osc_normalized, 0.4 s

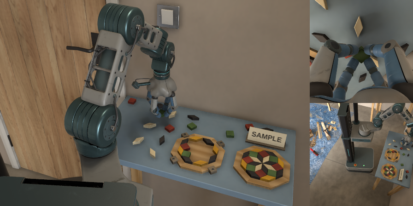R 574 -102 867, 1 0 -100, 88 -48 1, 23, tips 0 -21 157, 21 0 157, 0 21 157, -21 0 157. Base. Camera -432 -164 1626, 81 7 -58, 8 -100 -1

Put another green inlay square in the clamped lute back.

[-0.396, -0.408, 0.000, 0.003, -0.008, 0.088, 0.90, 0.000, 0.000, 0.000, 0.000, 0.000, 0.000, 0.000, 0.000, 0.000, 0.000, 0.000, 0.000, 0.000, 0.000, 0.000]
